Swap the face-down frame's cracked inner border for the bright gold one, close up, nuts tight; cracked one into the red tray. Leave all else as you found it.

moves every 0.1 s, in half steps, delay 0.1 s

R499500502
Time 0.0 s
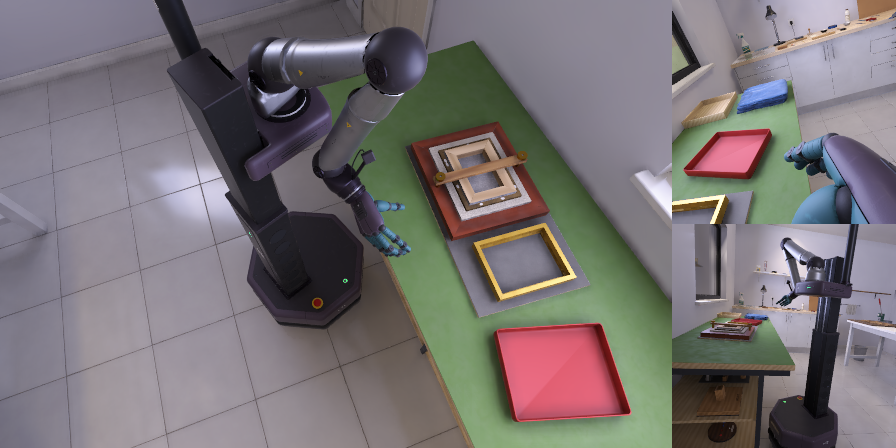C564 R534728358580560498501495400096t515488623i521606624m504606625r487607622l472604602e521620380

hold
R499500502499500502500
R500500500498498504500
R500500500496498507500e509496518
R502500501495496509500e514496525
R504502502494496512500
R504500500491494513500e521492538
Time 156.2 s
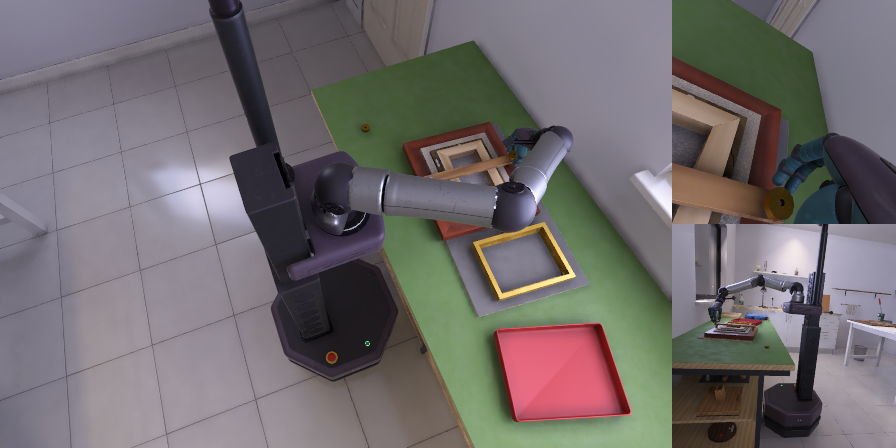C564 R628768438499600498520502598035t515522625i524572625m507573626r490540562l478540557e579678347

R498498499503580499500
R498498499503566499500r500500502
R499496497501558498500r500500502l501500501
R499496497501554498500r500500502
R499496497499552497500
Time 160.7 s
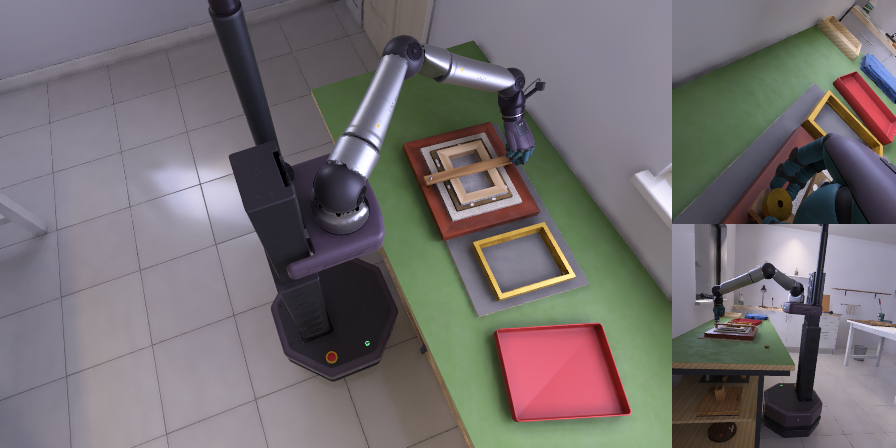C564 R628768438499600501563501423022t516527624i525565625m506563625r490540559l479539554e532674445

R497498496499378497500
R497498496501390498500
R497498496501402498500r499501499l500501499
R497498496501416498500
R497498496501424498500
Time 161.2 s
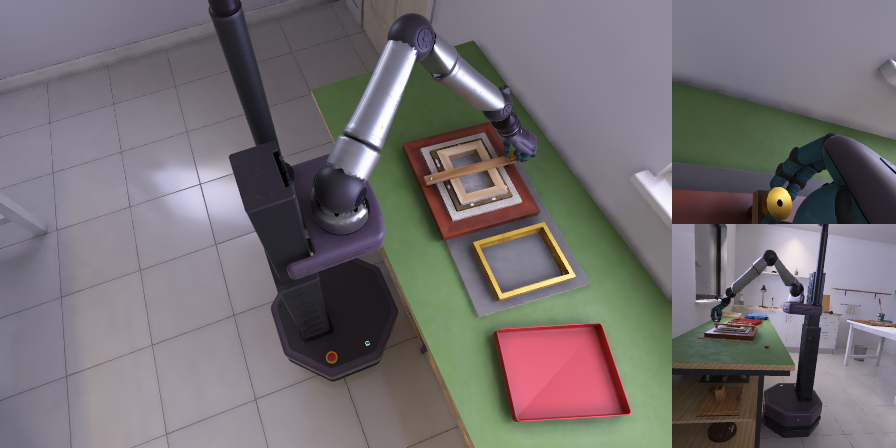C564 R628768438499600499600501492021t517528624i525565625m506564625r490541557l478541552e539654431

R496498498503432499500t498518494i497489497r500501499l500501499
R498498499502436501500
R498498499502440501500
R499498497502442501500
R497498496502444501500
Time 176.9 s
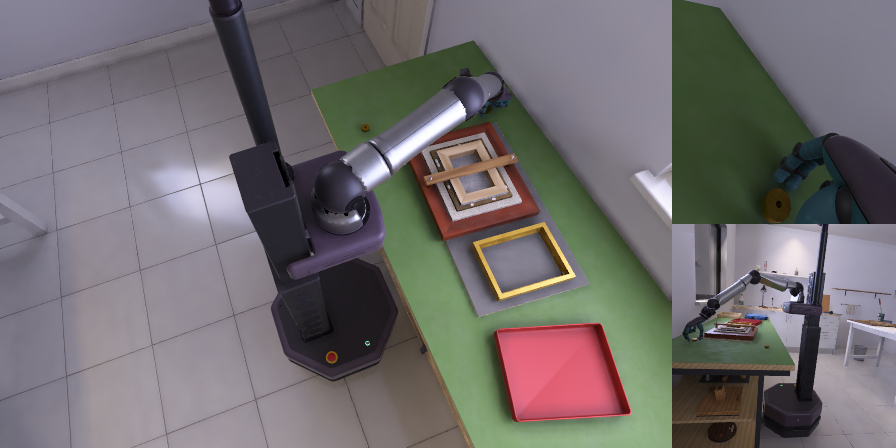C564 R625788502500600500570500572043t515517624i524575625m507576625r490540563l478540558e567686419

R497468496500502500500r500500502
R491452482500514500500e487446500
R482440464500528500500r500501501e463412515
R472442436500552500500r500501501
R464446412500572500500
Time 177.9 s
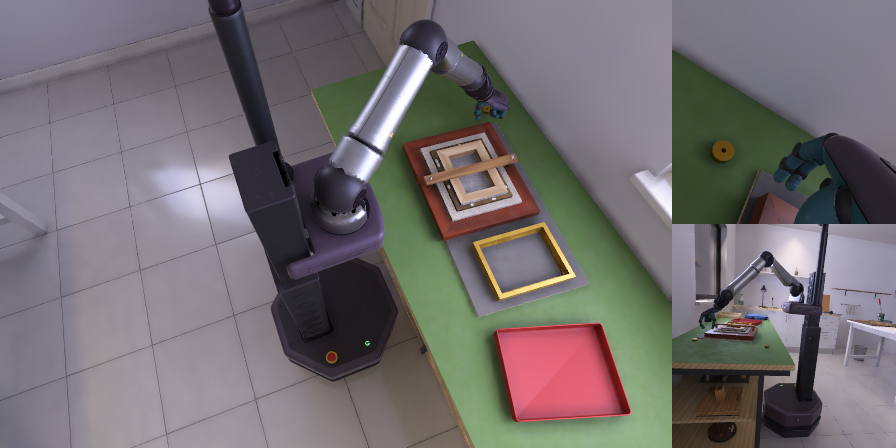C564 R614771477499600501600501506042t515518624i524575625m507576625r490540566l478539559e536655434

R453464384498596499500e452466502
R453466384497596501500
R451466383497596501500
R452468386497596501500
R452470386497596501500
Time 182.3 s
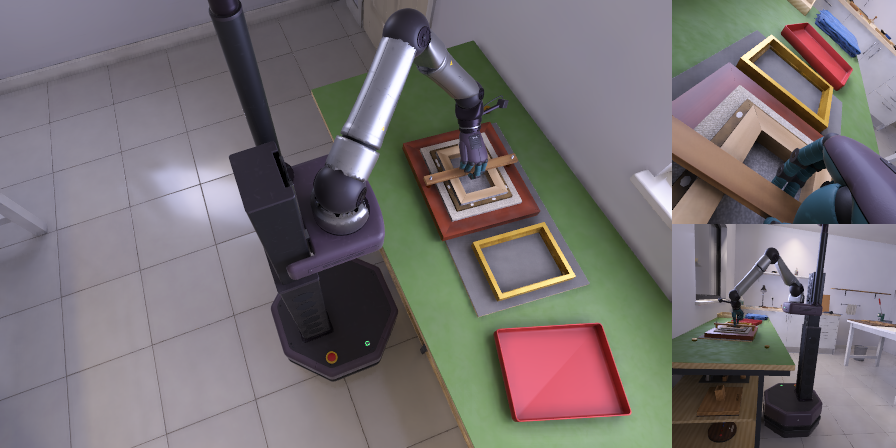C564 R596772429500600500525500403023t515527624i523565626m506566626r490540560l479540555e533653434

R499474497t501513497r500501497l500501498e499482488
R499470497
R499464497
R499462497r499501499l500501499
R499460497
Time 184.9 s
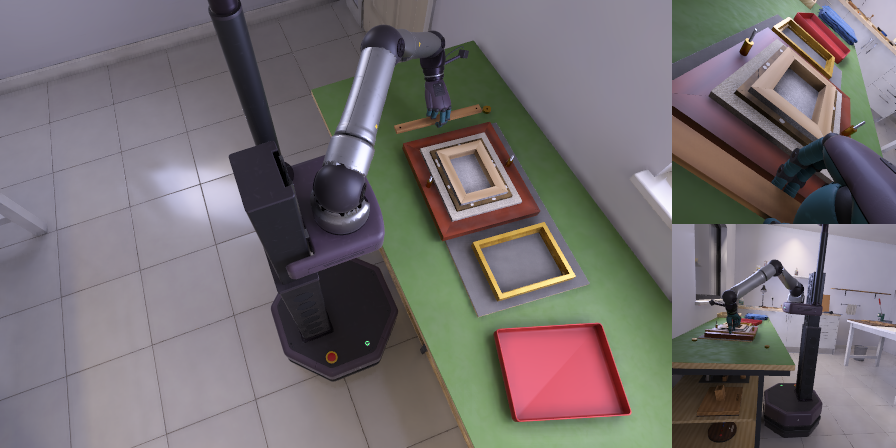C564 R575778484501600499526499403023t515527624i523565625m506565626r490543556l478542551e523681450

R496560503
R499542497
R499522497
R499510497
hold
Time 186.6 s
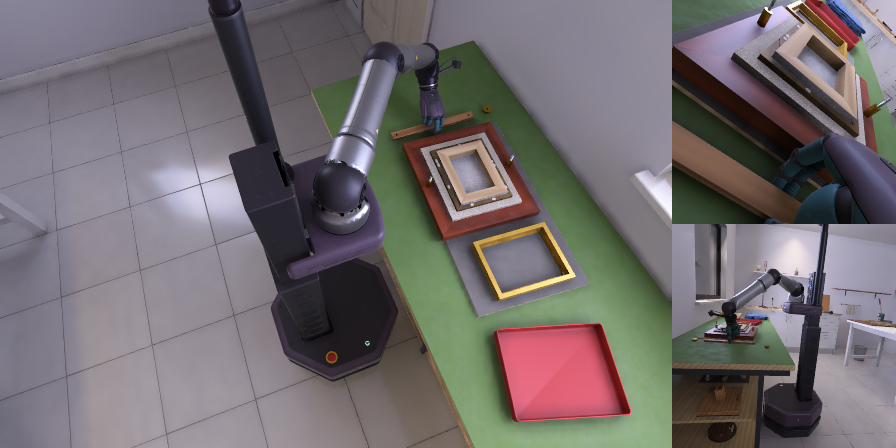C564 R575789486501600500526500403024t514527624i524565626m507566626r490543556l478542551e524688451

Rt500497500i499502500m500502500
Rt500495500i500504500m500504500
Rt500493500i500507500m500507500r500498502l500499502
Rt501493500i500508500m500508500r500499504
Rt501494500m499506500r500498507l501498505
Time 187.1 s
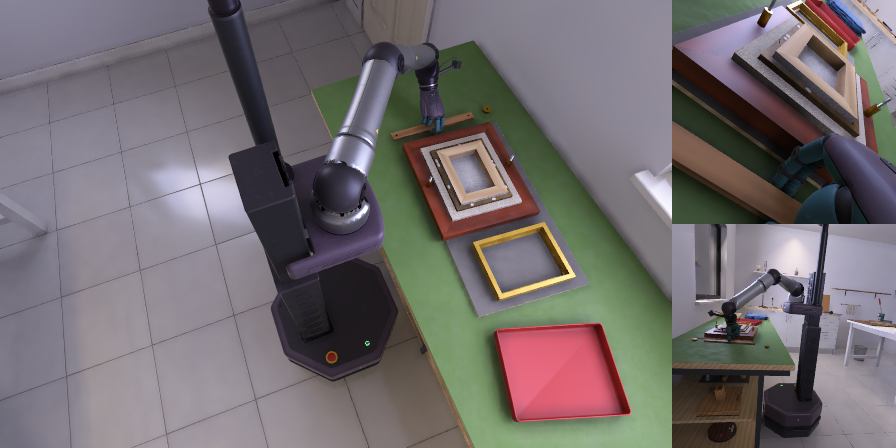C564 R575789486501600500526500404036t514521624i523572626m507572625r490542558l478541552e524688451

Rt501496500i500504500m499504500l501497504
Rr500500504l501498505
Rm500501500r500500502l500499504
R497492496t500503500i500499500m500499500r500499503
R497482496t500509499i500496499m500496499r500499500l500501500
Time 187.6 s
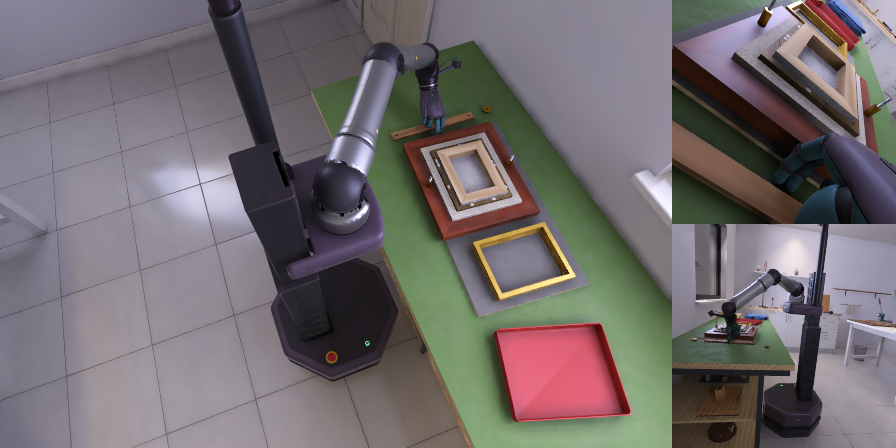C564 R575789486501600500526500404041t515519624i523575625m506575625r490541564l478539559e524688451

R499460497t501514498i500493499m500494499r500500497l501501497
R499440497t501512498i500494499m500494499r500500497
R500420491501494498500t500494501i500502501m500501501r500500502l500500501
R500404482501488498500t499490502r500500502l500500502
R503412459500470500500r500500502
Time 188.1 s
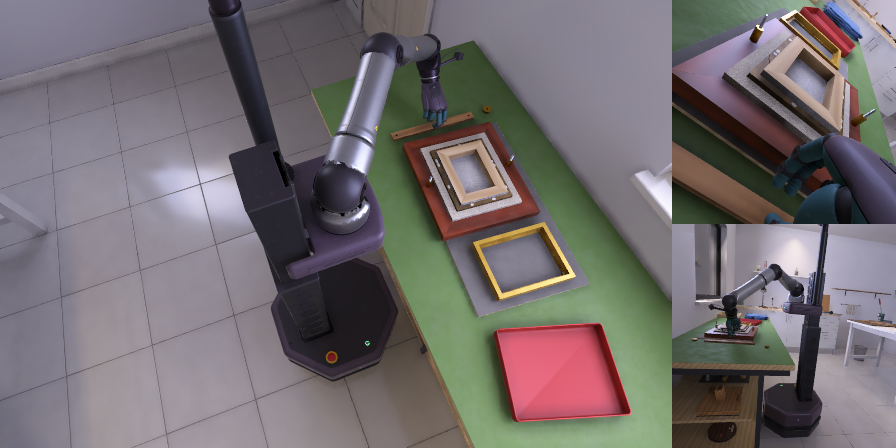C564 R575776485501600500529500404032t515524624i523572625m506572625r490540564l478539558e521676450

R507438429500452500500r500500502l500500501
R509468412498440499500
R505486415498440499500
R503494437500456500500
R500496464500476500500
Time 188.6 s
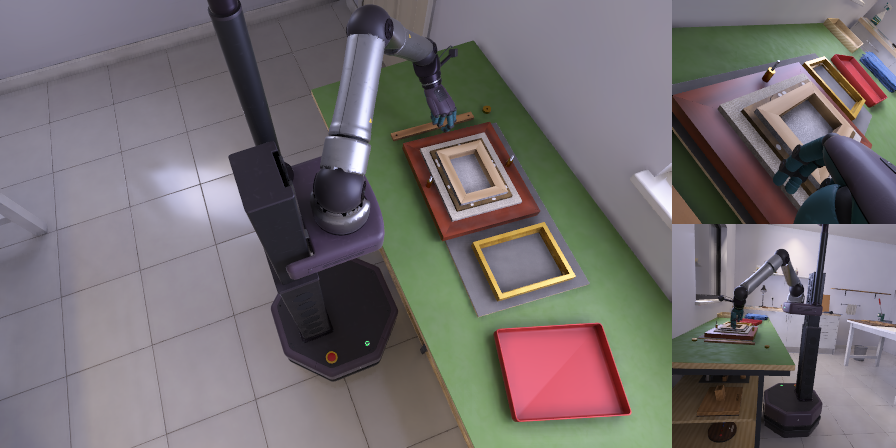C564 R576768470501600500562500422037t515521625i523573626m506573625r490540566l478539559e513655443

hold
hold
hold
R499498497500500500500
Rt500496501i500506501m500495497
Rt500486502i497516502m499482485
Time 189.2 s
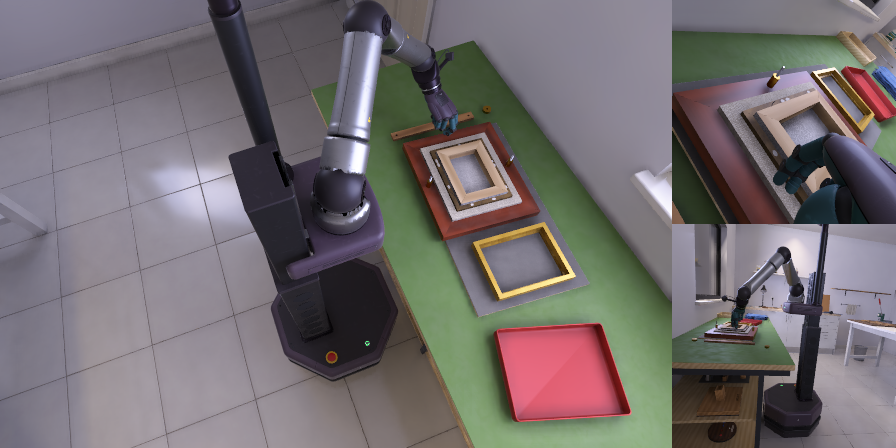C564 R577768469501600500565500424038t515520625i523574626m506572625r490540566l478539559e513654442

Rt500477501i494526500m499472465
Rt501476498i494522498m500477458
Rt501481497i495516496m501491470
Rt500489497m501500485
Rm501500493
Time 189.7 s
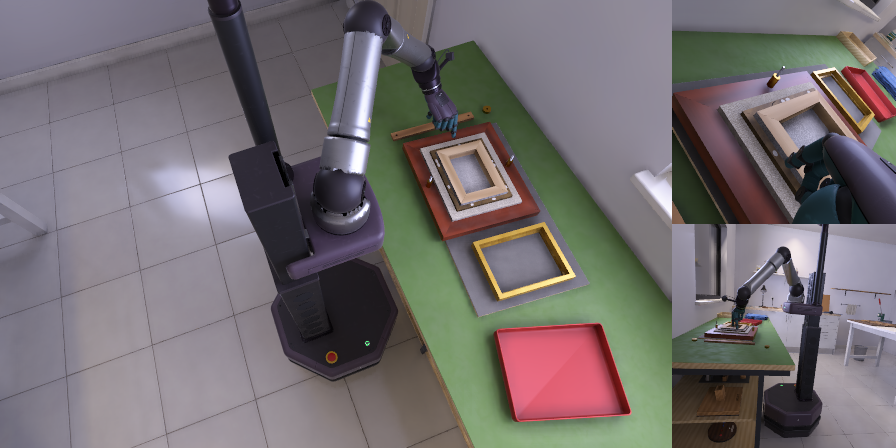C564 R577768469501600500565500424068t515490624i516602625m506544578r490540566l478539559e513654442

hold
Rt500502500i499499500
R501498485500496500500t500515501i499488501
R503496463500488500500t500516498
R508492435500470500500t500514495i500492499
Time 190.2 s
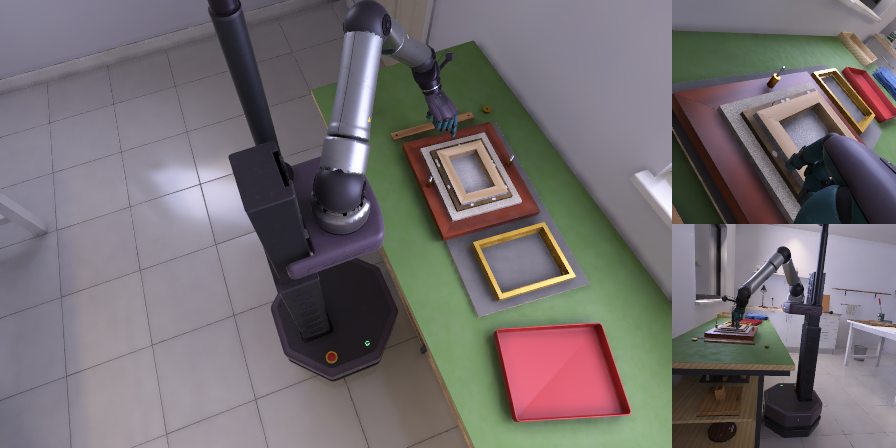C564 R577768467501600500567500426051t515501624i515592626m506543574r490540566l478539559e512653442

R509490411500448500500t500512487i500493490
R513486395500428500500t501511485i500490485
R510488386500416500500t501512488i501490484e469444460
R510488388500414500500t500505494i501490490
R506494395500418500500t500502498i501495496
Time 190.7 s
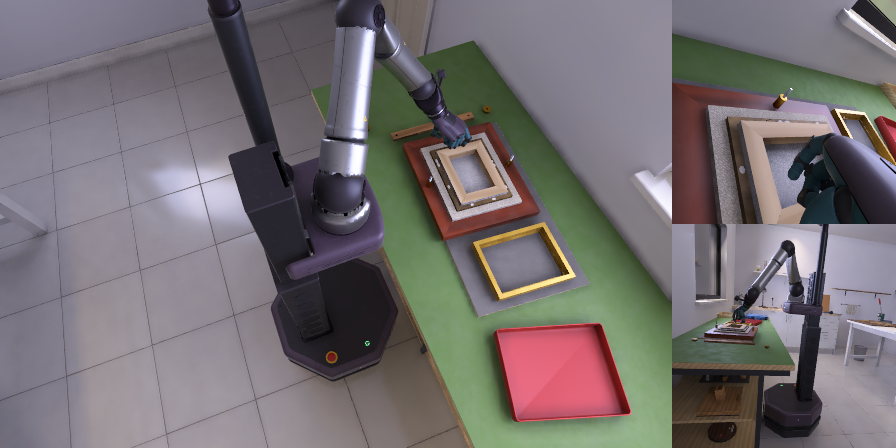C564 R580766446501600500595499468026t516519607i516577609m506543574r490540566l478539559e507641434

R501498400499422502500t501504499e411556551
R502502403499422502500t500502500i500499500e424598576
R504506412500428500500t500503500i500497500e464614576
R506520440503448499500t499500500i501497499m500500499r500500499l501500500e497610563
R505534469504472497500t500501500i500498500m499500500r499500500e510592546
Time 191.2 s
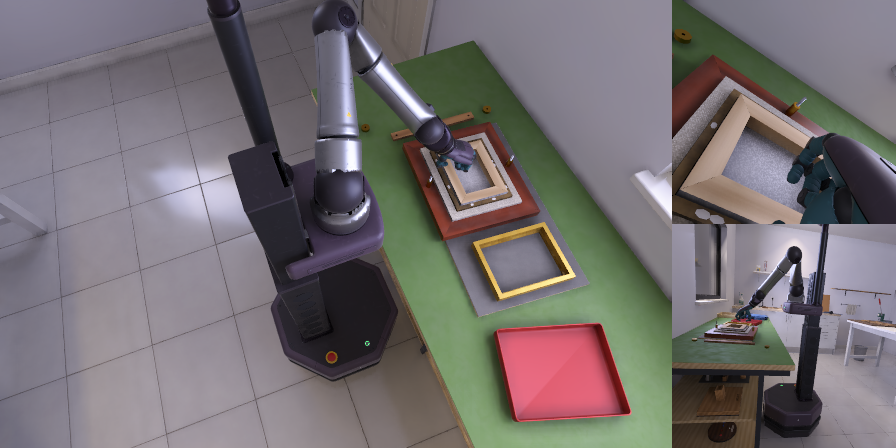C564 R581768426499600499598501521021t516521606i517572607m506543574r490540566l478539559e496658446

R502532487i500498499m500500499r500500499e506560528
Rt501500500i500500501m500500501r500500501e503530513
Rt501500500r501500500
R499500497500500500500
hold
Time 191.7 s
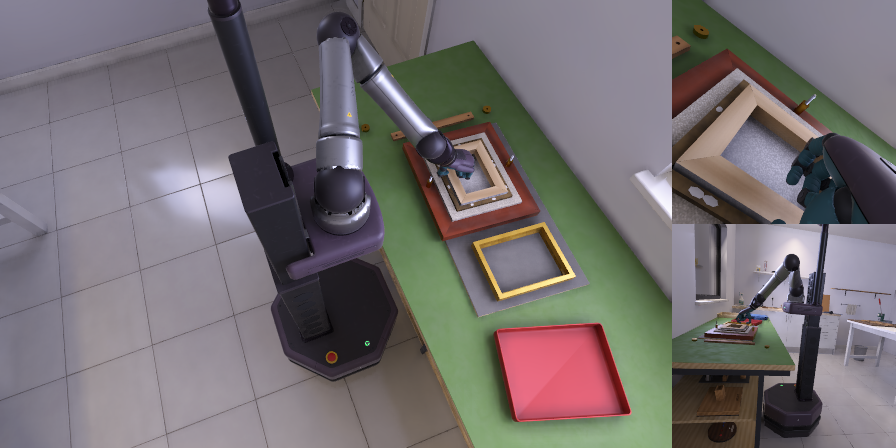C564 R581772425500600500597500526020t517522606i517571608m506543575r491540566l479539559e497666450

Rr499500500
R499506497
R499516497
R501528498
R501536498
R501534498
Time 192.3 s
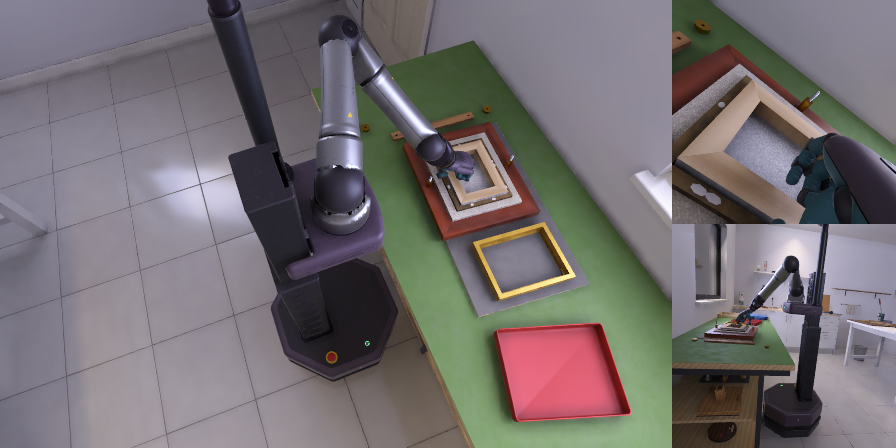C564 R581776425500600500597500526020t517522606i517571608m506543575r490540566l479539559e498670452

R499528497e501538512
R499518497e498526508
Re498516504
hold
hold
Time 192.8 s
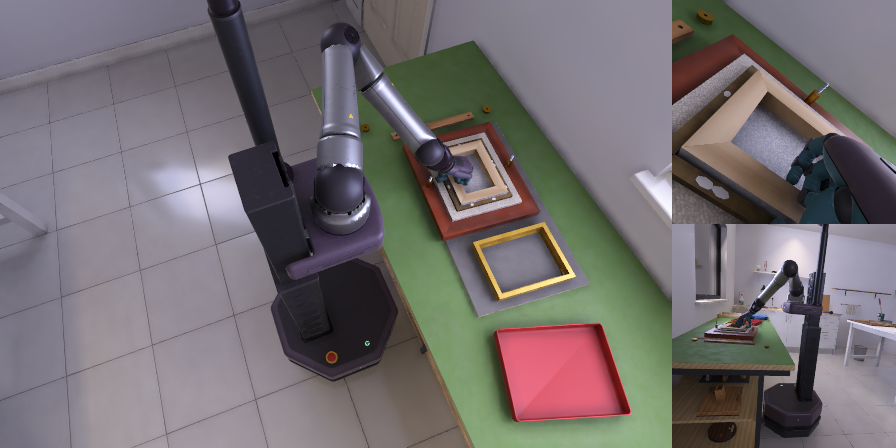C564 R582780425500600500597500526020t517522606i517571608m506543575r490540566l479539559e498675453

hold
Rt500505501i500495500
hold
Ri500495499
Ri500497500
Ri500500499
Rt501503500
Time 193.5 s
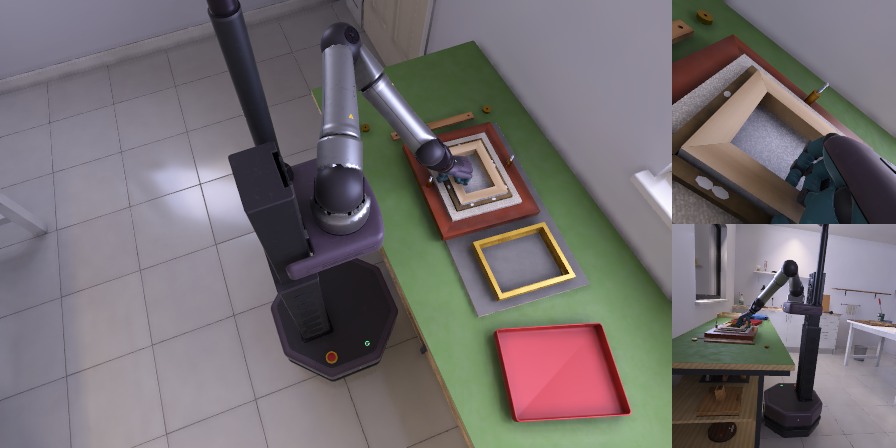C564 R582780425500600500597500526014t517526606i517567608m506543575r490540566l479539559e498674453

Rt501506498i502492497m500500499r500500499
Rt502519491i504479489m500500497r500500497l500500498
Rt504530483i507471480
Rt504532481i506470477m500500497r500500497l501500497
Rt504534480i505469477m500500497r500500497
R498498499501500498500t505533480m500500497l501501498
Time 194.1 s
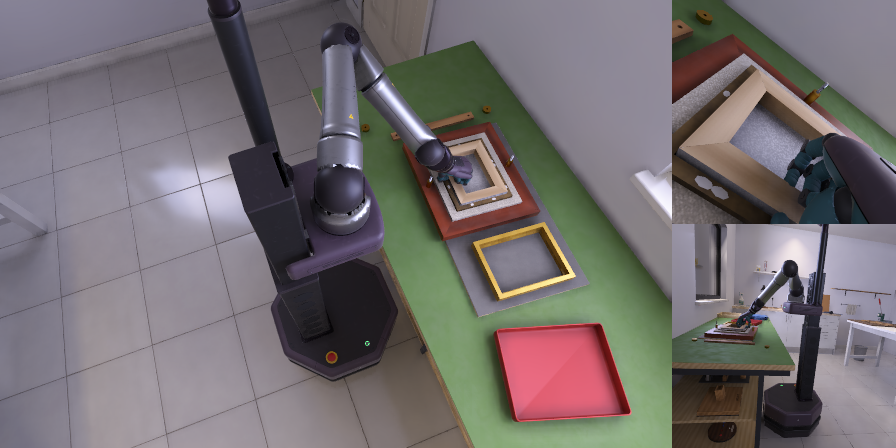C564 R582780425500600500597500526012t517528606i518566608m506543571r490540563l479540557e498675453

R499494497502500496500i507468476m500500497r500500497l500500498
R499488497501500494500m500500497l500500498
R499480497502500492500m500500497r500501497l500500498
R499472497502502492500
R499466497i508466474m500500497r500501498l500501498
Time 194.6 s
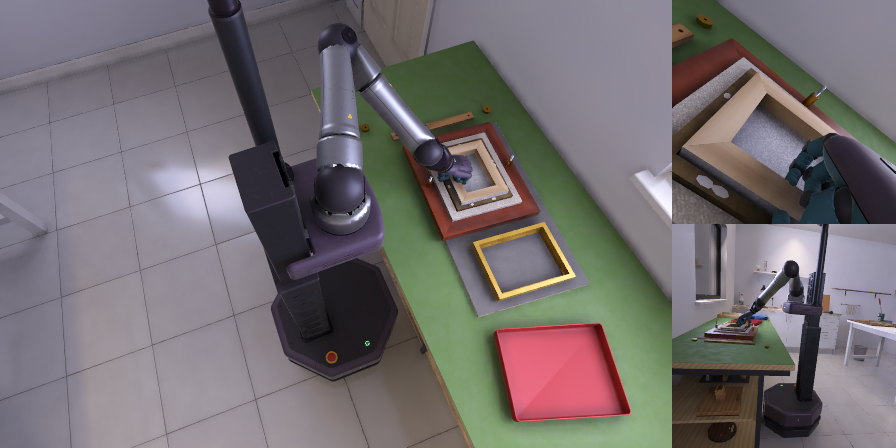C564 R581778425503600500597497526011t517530606i518568608m506543566r490540559l479540553e495675453

R499460497e485470490
R499458497e486464488
R501462498501500498500t506530481m500501499r500501499l500501499e490466488
R501470498
R499482497
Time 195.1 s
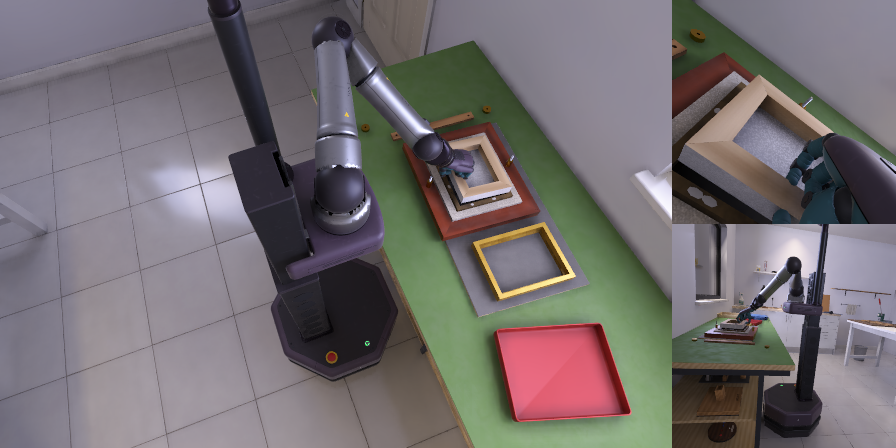C564 R582770425504600501597495525011t518530606i517568608m506544564r490541557l478541551e493667451

Rm500501499r500501499
hold
R498496499
R498496499501500498500
hold
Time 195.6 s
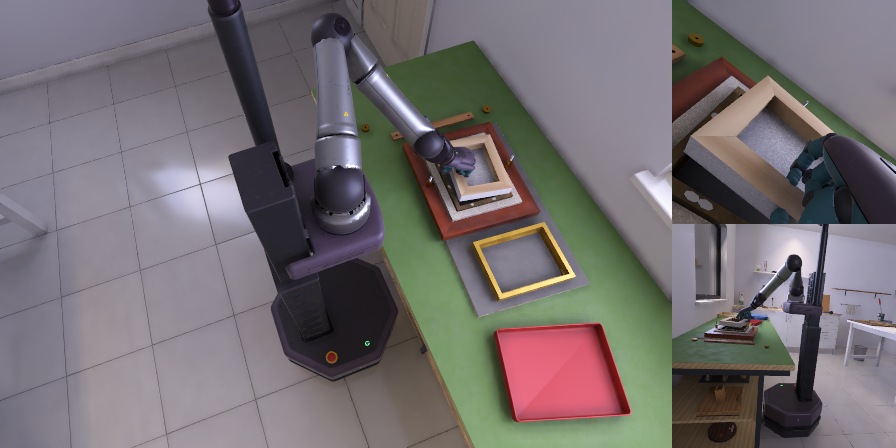C564 R582769425505600501597495525011t519530606i517568608m506545562r490542556l478542551e493666450

hold
R499496497
R499484497
R498472504
R493472528501498498500
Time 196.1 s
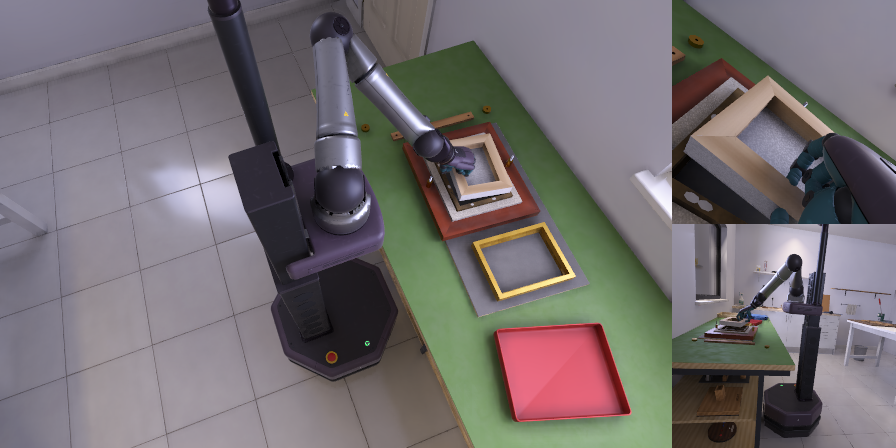C564 R582767425505600501597495525011t519530606i517568608m506545562r490542556l478542551e493664449

R487482556e468464479
R480494588500496500500e463468479
R476502609502496501500e465470480
R473506621502496501500e474472480
R472510625503496499500e486476484
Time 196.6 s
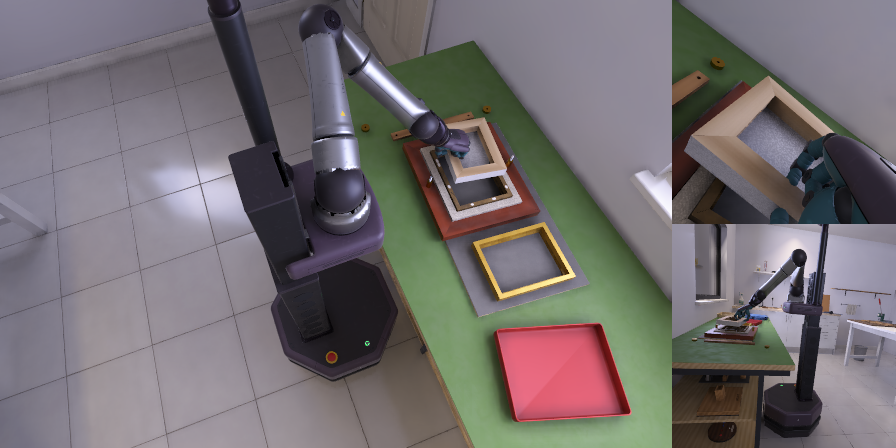C564 R578766443504600502596496528011t519530606i517568608m506545562r490542556l478542551e487656445

R472512630503496499500t502529481i508466473r499501500e500478487
R472514630500496500500e513482491
R472514630500496500500
R472514630503496499500
R472516630503494499500
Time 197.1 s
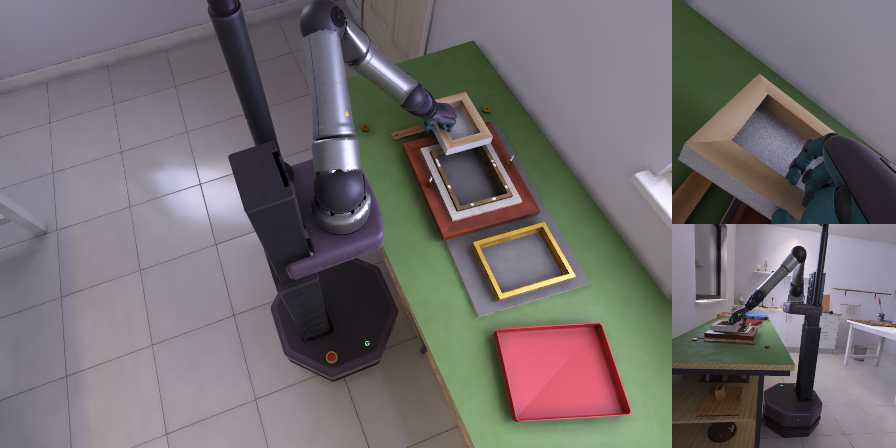C564 R572770472504600502595496530011t517530606i518569609m506545562r490543556l478542551e490652443

R471516629
R471518629502496501500
R471518629502496501500
R471522629502496501500
R472524627502494501500e548552524
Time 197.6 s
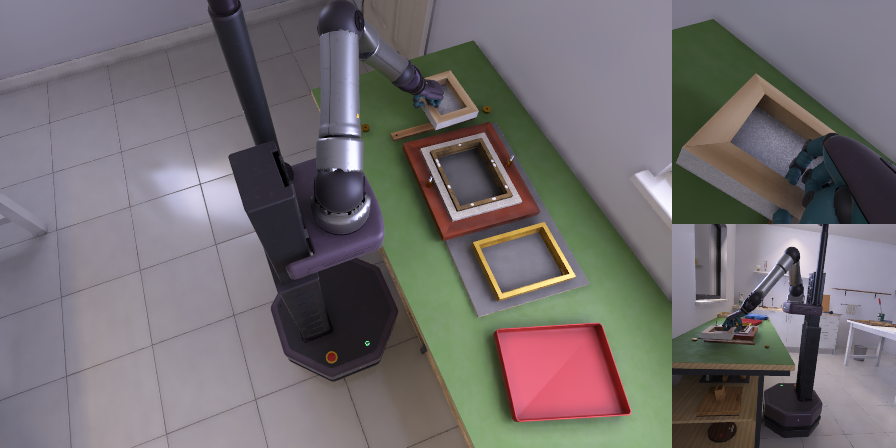C564 R566774500503600503594496534011t516530606i518569609m506545562r490543556l478542551e500656445

R473528619e540562527
R478534605503496499500
R484546571
R489554535503498499500
R495550509
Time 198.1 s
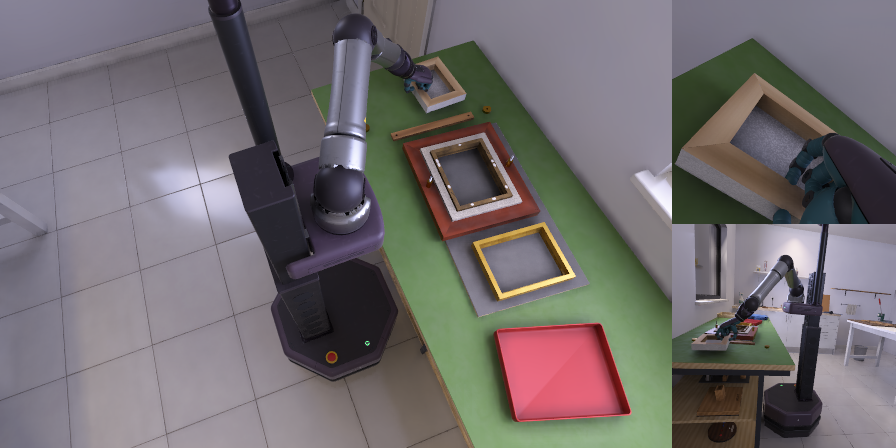C564 R562784520502600503593497536011t516531606i518569609m506545562r490543556l478542551e506670451

R497536501
R498520499
hold
hold
hold
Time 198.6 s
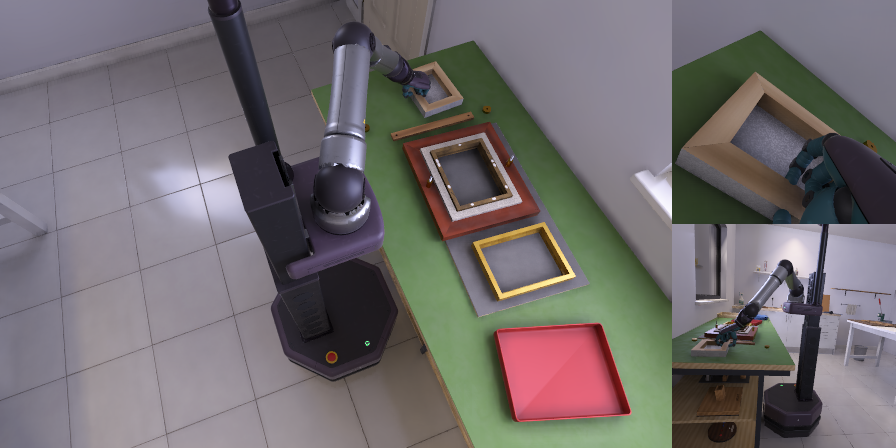C564 R562789521502600504593497536011t516531606i518569608m506545562r490543556l478542551e506674452

R499500497500500500500t502516492i503479489
Rt500499500i500499500
Rt500498500i500502500
Rt500496500i501505500
R499498497t500492502i500507500m500499503r500499502l500499501
Rt500492500i499505499m500499506r500500504l500500503
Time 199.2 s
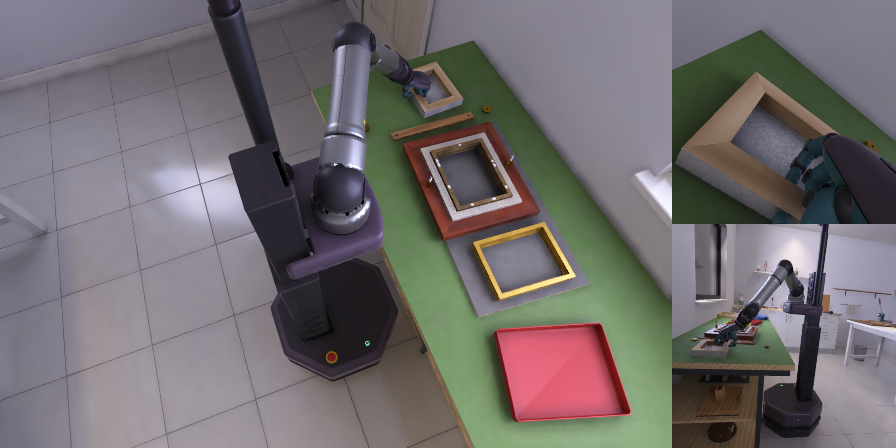C564 R562789521502600503593497536016t516527606i518572608m506545563r490543556l478542551e506674452

Rt500495500i499501499r500499504l500499503
Ri499498499m500500506r501497504l501498506
Rm500500506r501498504
Ri500499500r500498504l500500503
R499490497t501500500r500500502l500500502
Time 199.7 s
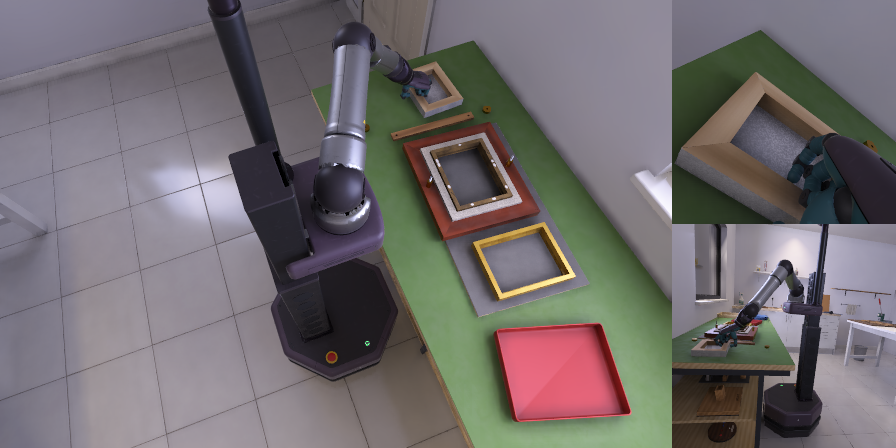C564 R562789521502600504593497536023t516520607i517573607m506544572r491540563l478539558e506674452

R499476497m500500501r500500502
R499454493
R500434482r500500502l501500501
R504428457500502500500
R510438422499504502500
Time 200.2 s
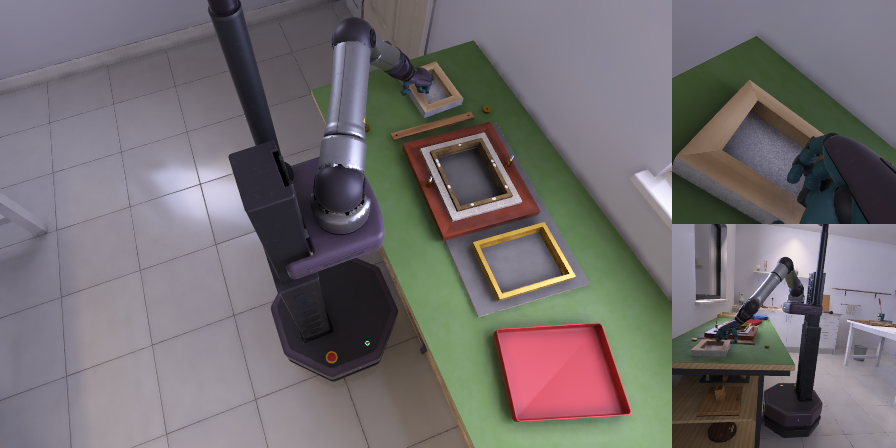C564 R562781519502600504593496536023t517521607i517573607m506544574r490540566l479539560e505666449

R515454391499506502500
R518468372497506501500
R516476367497506501500
R517480365497506501500
R517484365499508502500
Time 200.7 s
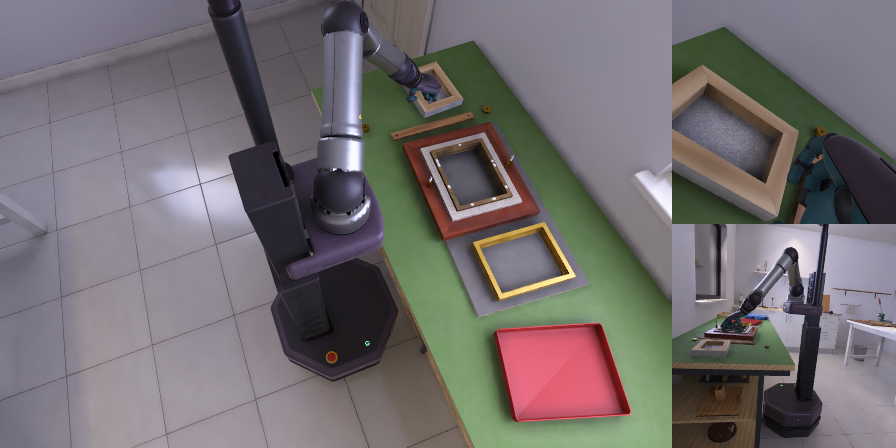C564 R566773496502600503595498532023t517521607i517573607m506544574r490540566l479539560e498652443

R517486365499508502500
R519486366497508501500
R519488366497506501500
R517488365497506501500e461508502
R518490363497506501500e461518510
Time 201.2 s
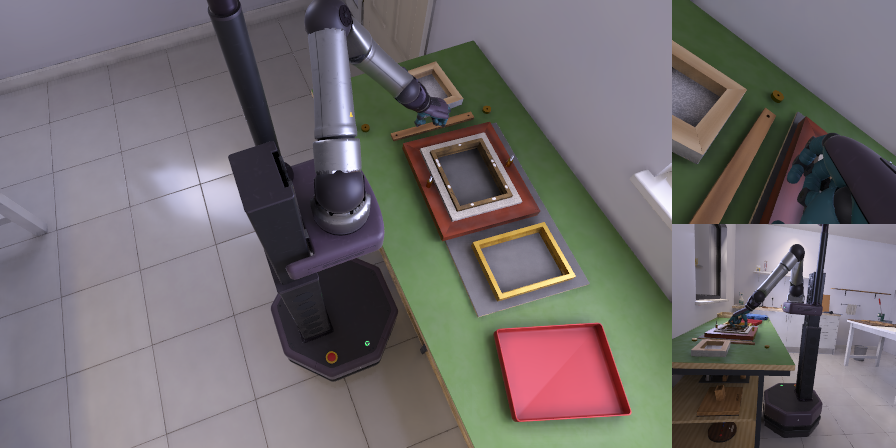C564 R570770467501600502596499527023t517521607i517573607m506544574r490540566l479539560e489650441

R517492365497508501500e470526514
R517492365499508502500e483530516
R518496368500508500500e496536521
R518500372500506500500e512542524
R515514395498504499500e519554530
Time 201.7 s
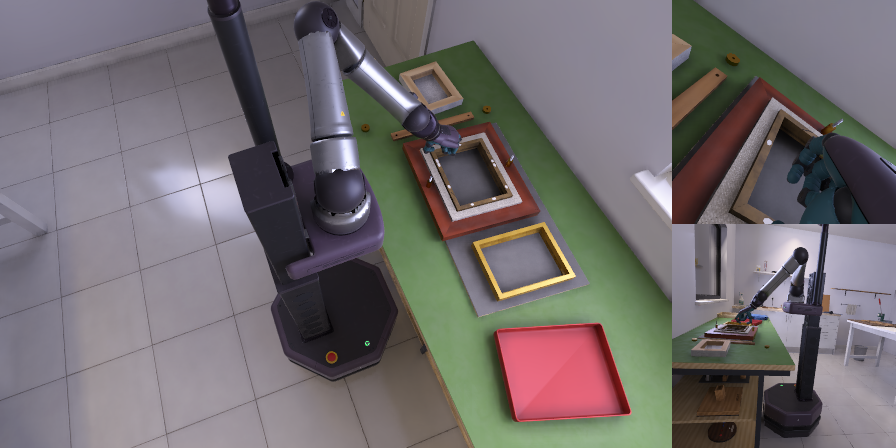C564 R573769439500600501597500522023t517521607i517573607m506544574r490540566l479539560e486657445

R509532433e515566532
R504538466e508562529
R500528487500502500500e503540517
Re501516507
hold
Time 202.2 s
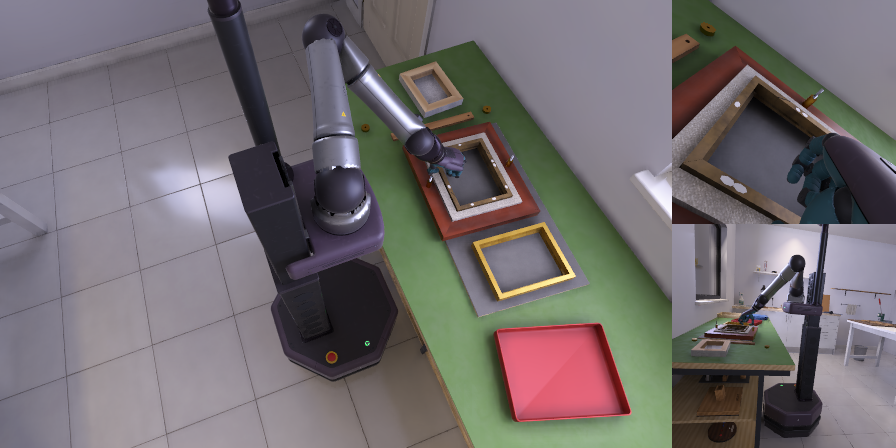C564 R575774428500600500598500521023t517521607i517573607m506544574r490540566l479539560e488667450

hold
hold
R499504497t500505500i500495500
R499510497
R501516498i500495500
R501518498t500502500i500495500
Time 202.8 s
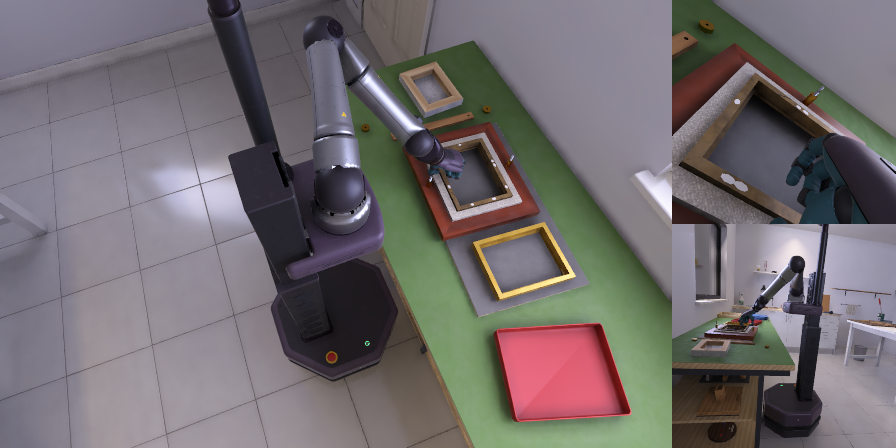C564 R575776427500600500598500520017t517525607i517569608m506544574r490540566l479539560e489669451

R500524500
R499530497t500502500i500497500e498540513
R499528497t500503500i500499500e496540512
R499524497t500500499i500498499e498532508
Rt501506497i502492497m500500498r500501498l500500498e498518504
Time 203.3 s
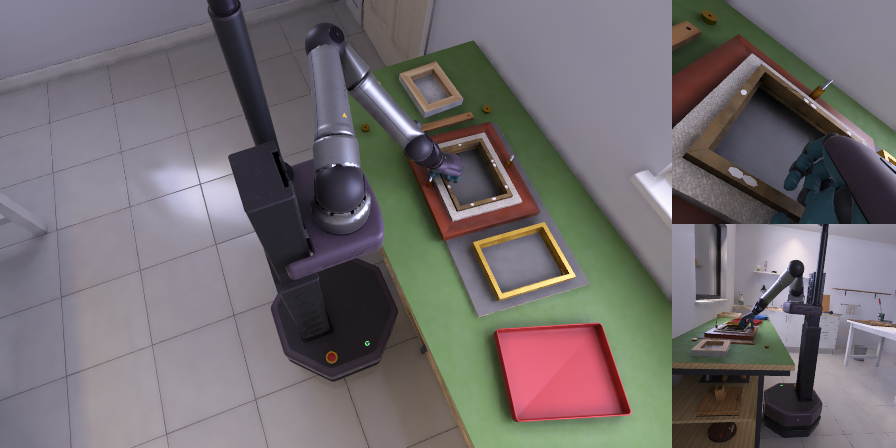C564 R575781427500600500598500520011t517528607i517565608m506544574r490540566l479539560e489676453

Rt501502499i501497499m500499500r500501500l500500499
Rt501508499i501494498m500500498r500501498l500500498
Rt500499502i498505502m500500502r500500501l500500501
Rt501497503i499505502
Rm500500502
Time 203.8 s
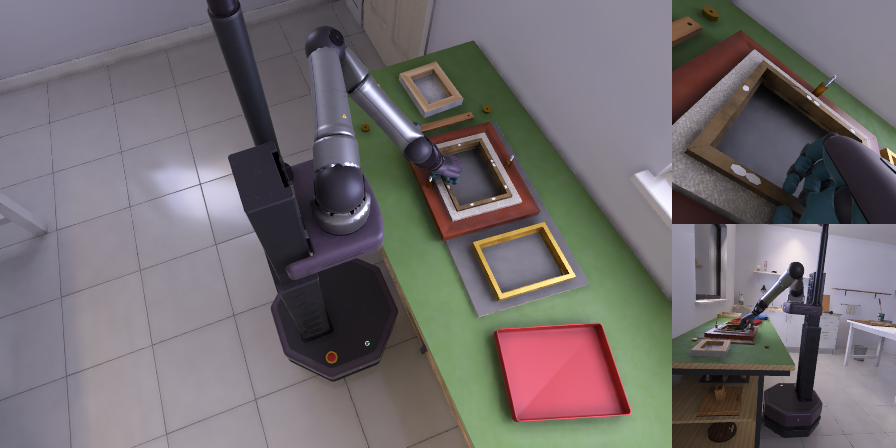C564 R575782427500600500598500520005t517533604i518562607m506544573r490540565l479539559e489677453

Rt500501502i500496500
Rt500502502
hold
Rt500497501i500495500
Ri500495500
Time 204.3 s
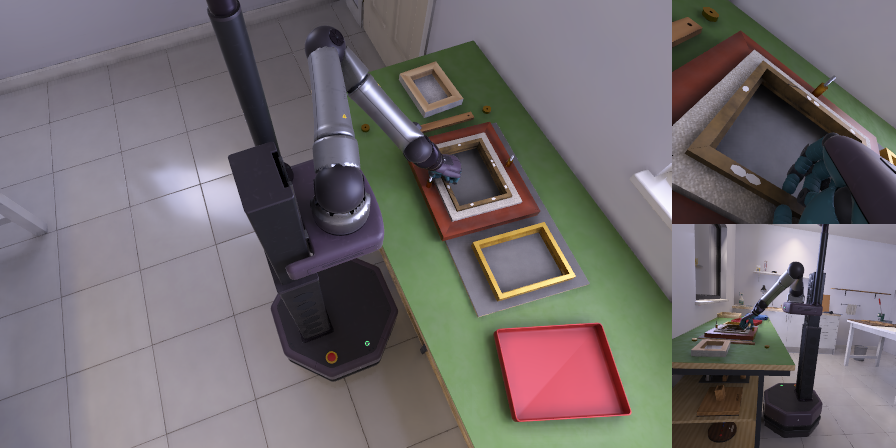C564 R575782427500600500598500520003t517534605i518560608m506544574r490540566l479539560e489677453

Rt500498501i500500499
Rt501511496i502490493m500500498r500500498l500500499
Rt503524488i505480484m500500497r500500497l500500497
Rt505530479i507473476m500500497
Rm500500497r500500497l501501497
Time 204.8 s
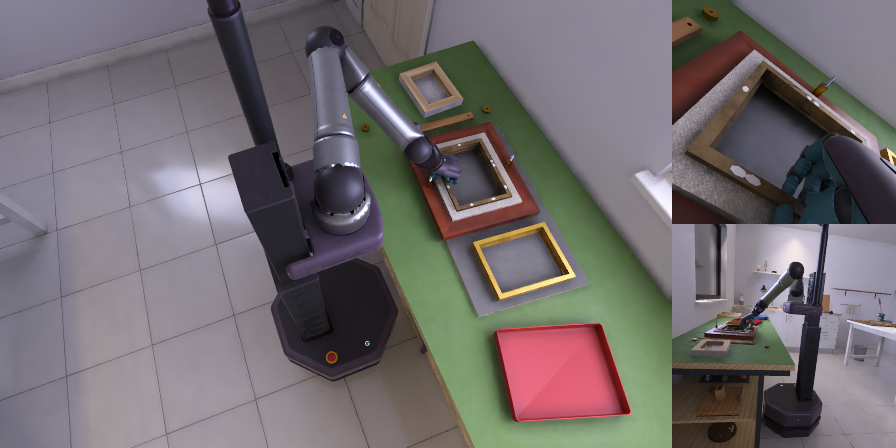C564 R575782427500600500598500520001t517535605i518558607m506544572r491540564l479540558e489677453

R499502497501500498500t505530477i507471474m500500497r500500497l501501498
R499500497502500492500m500500497l501501498
R496494498504500484500m500500497r499500497l500500498
R496486498506500479500
R496478498506500479500m500500497r500501497l500500498
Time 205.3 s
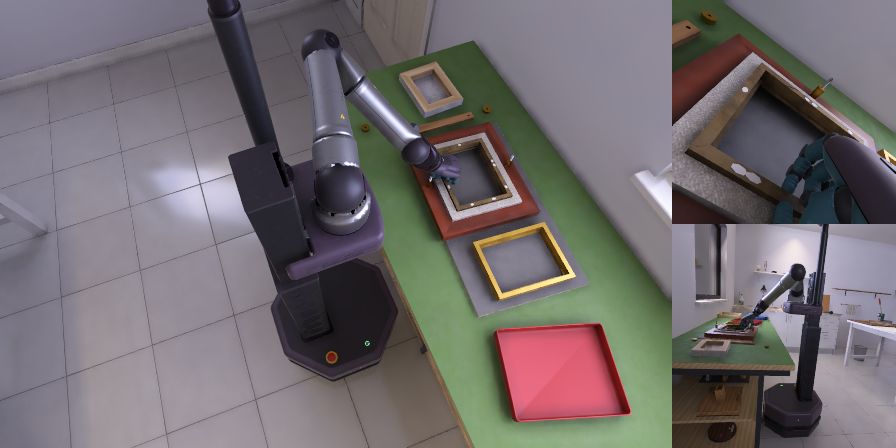C564 R575782427506600501598494520000t517537605i519560608m506544568r490540560l479540554e482683454

R497470496505500480500t505527478i508469472m500500497l500501498
R497460496e455506491
R499450497502500492500t505526479i508468470m500501498r499501498l500501498e474472489
R499444497e487452487
R499446497
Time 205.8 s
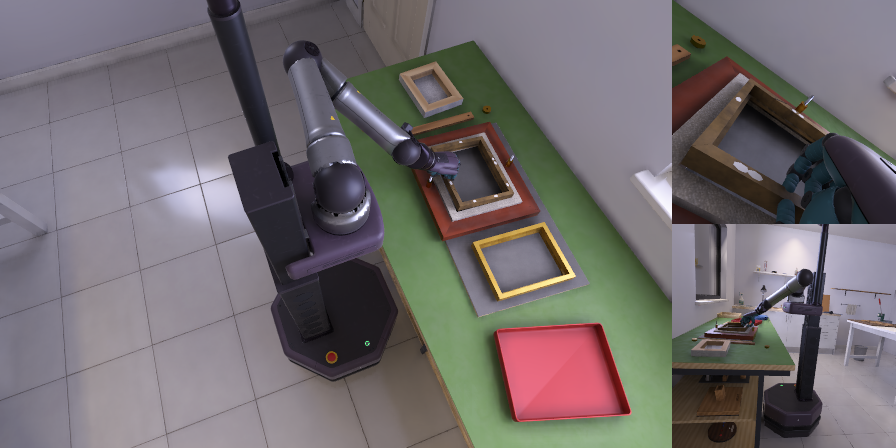C564 R575774427516599504597483520000t517539604i518561609m506544564r490542557l478542551e474682452

R499458497t506526480m500501499r500502499
hold
R501490498
hold
hold
